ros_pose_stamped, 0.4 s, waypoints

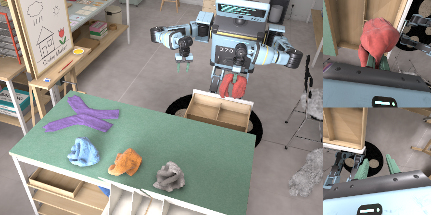R 411 -292 951, -1 0 -100, 42 -91 0, 49. L 459 56 985, 1 1 -100, -100 1 -1, 10. Base. Camera 2118 84 2019, -75 -22 -63, -32 95 4
right_pose: {position: {x: 0.4115, y: -0.2925, z: 0.9515}, orientation: {x: 0.976, y: 0.216, z: -0.005, w: 0.001}}
right_gripper: {position: 0.0489}
left_pose: {position: {x: 0.4588, y: 0.0561, z: 0.9849}, orientation: {x: -0.703, y: 0.711, z: 0.001, w: 0.007}}
left_gripper: {position: 0.0100}
base: {forward: 0.0000, left: 0.0000, turn_left: 0.000}

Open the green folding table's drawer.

right_pose: {position: {x: 0.4117, y: -0.2923, z: 0.9515}, orientation: {x: 0.976, y: 0.216, z: -0.005, w: 0.001}}
left_pose: {position: {x: 0.4587, y: 0.0563, z: 0.9851}, orientation: {x: -0.703, y: 0.711, z: 0.001, w: 0.007}}
left_gripper: {position: 0.0055}
base: {forward: 0.0006, left: -0.0094, turn_left: -0.001}
